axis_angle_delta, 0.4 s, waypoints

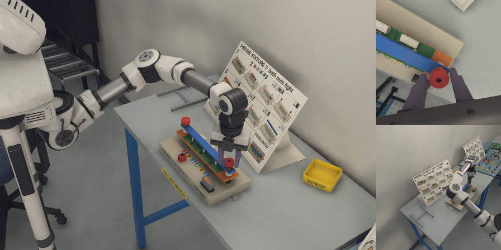R 702 -294 119, 0 0 -100, 78 -63 0, 38. Base. Camera 178 -1259 1097, 30 74 -61, 93 -37 0

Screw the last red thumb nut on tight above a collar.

position: 0.1 0.0 0.0; rotation: 0.00 0.00 1.00 39.3; gripper: 0.0
